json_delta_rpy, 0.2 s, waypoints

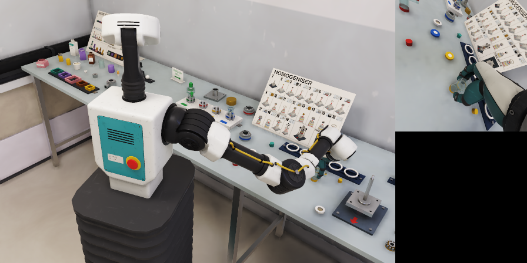R 456 -562 45, 0 0 -100, 85 52 0, 32, tips 15 22 124, 24 70 125, 6 68 126, -10 40 66, -21 39 59. Base. Camera -838 -484 1017, 79 27 -55, 34 -94 2

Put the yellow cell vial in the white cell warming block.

{"arm": {"position": {"x": -0.4, "y": 0.2, "z": -0.3}, "rotation": {"roll": 0.4, "pitch": 0.1, "yaw": 0.6}, "grip": 0.25, "thumb": {"thumb_x": 0.0, "thumb_y": 4.0, "thumb_z": 0.0}, "index": {"index_x": 0.0, "index_y": -5.0, "index_z": 0.0}, "middle": {"middle_x": 0.0, "middle_y": -6.0, "middle_z": 0.0}, "ring": {"ring_x": 0.0, "ring_y": 0.1, "ring_z": -0.4}, "little": {"little_x": 0.7, "little_y": -0.1, "little_z": -0.5}}, "base": {"forward": -0.2, "left": 0.1, "turn_left": -0.1}}
